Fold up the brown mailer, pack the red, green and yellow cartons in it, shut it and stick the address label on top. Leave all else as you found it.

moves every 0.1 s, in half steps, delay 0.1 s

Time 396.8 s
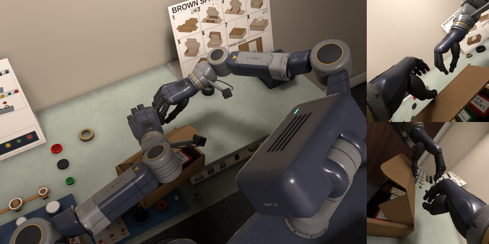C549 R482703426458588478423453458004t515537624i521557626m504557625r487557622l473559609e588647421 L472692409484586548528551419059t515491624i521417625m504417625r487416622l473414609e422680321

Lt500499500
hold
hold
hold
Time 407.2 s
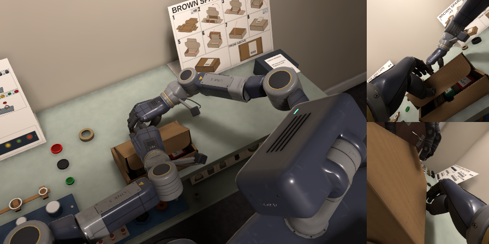C549 R460726430459588477423453457004t515537624i521556626m504557625r487557622l473559609e562669421 L472706405484587547529550418048t515485625i521422626m504421626r487421622l472419609e421677318

L500518500502502502500t500496499
L500518498504502501500
L501520496
L501520496502500502500t499498500
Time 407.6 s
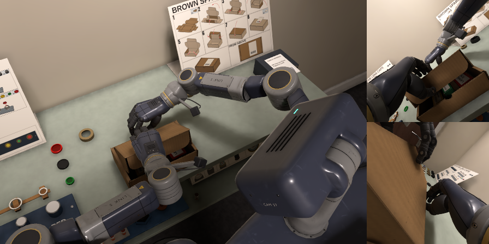C549 R460726430459588477423453457004t515537624i521556626m504557625r487557622l473559609e562669421 L472709404484586548528551419046t515483624i521422626m504421626r487421622l472419609e421681316

L502520498504500501500t499499500i500500499
L502522498i500501499e502510498
L502518498t499499500
L500508500t499499501
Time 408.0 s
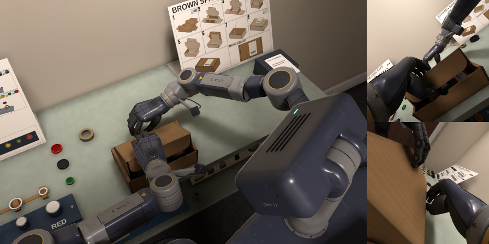C549 R460726430459588477423453457004t515537624i521556625m504557625r487557622l473559609e562669421 L473714403483585550528553420048t515484624i521421625m504421626r487421622l472419609e421683315

Lm500501499
Li500502500
Ri499500500 Lt500498500
L498502502496500500500
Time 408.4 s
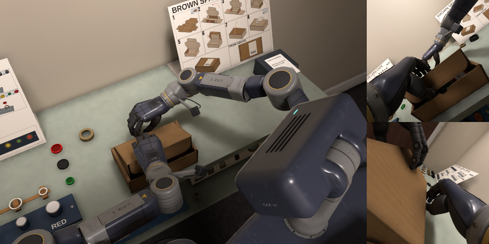C549 R460726430459588477423453457004t515537624i521556625m504557625r487557622l473559609e562669421 L473714403483585550528553420049t515485625i521421625m504422625r487421622l472419609e421683315

L499502504488500498500
L499504504479500495500i499501501
Ri501500500 L499504504477500493500t499496500m500500501
L500506502477500491500t499496499r500502500l500503500
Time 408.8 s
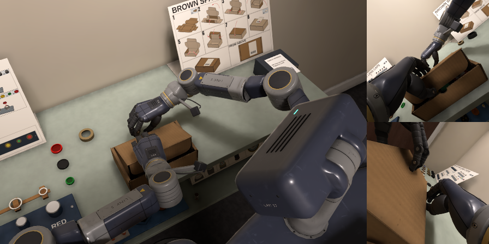C549 R460726430459588477423453457004t515537624i520556625m504557625r487557622l473559609e562669421 L473715404486590541529543415052t515487625i521420625m504421625r487421622l472419609e421680317

L500506500477500491500t500490499i500504499m500502500r500505500l500505500
L500504500481500494500
Le501486508
Lt500491499
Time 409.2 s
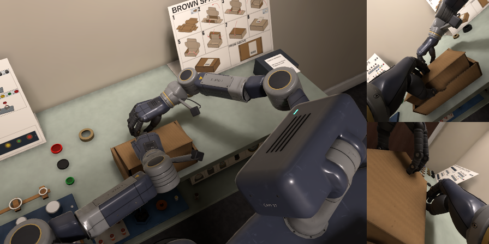C549 R460726430459588477423453457004t515537624i521556625m504557625r487557622l473559609e562669421 L473715403491595529531530410051t515487625i520422625m504420625r487425622l472423609e421677319

hold
hold
R499482504t500491500i500511499m500509500r500509500l500508500 L502504498494500499500t500496500i500501500m500502500
R500462514t500487500i500516499m500512500r500508499l500511500 L503504496492500497500t500501500i500501500m500501500
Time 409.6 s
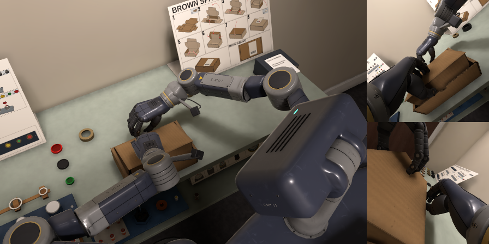C549 R460726430459588477423453457004t515537624i521556625m504557625r487557622l473559609e562669421 L473715403491595528531530410051t515487625i520421625m504420625r487426622l472424609e421676319

R508440519r500509499l500511500 L503504496492500497500t500502500i500499500m500499500r500498500l500498500
R524426517i500505500r500506500 L503506494490500497500t500502500i500498500m500498500r500497500l500497500
R546432516i500499501e539450505 L505506491487500496500t500504500i500496500m500496500r500495500l500495500
R569448518 L505506491487500496500t500505500i500494500m500495500r500490500l500491500
